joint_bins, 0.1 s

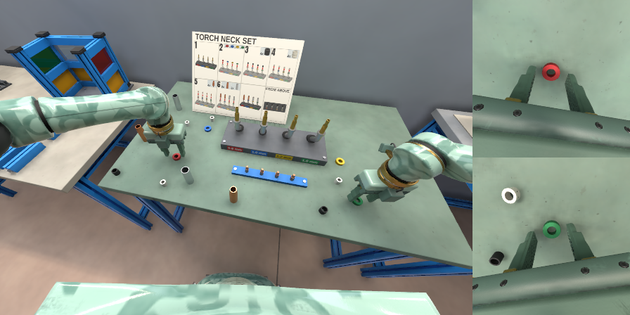R joints 106 77 -122 123 -127 79 -155, 373 -365 30, 1 0 -100, 0 -100 0, 47. L joints 91 41 -100 91 109 -89 77, 527 229 30, 0 1 -100, -1 -100 -1, 47. Torso joints 283. Base. Camera 162 1 509, 59 1 -81, 2 -100 0

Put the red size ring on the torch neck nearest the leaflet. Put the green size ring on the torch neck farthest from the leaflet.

125 127 128 126 127 125 130 110 126 127 128 127 126 130 127 109 128 128 128 128
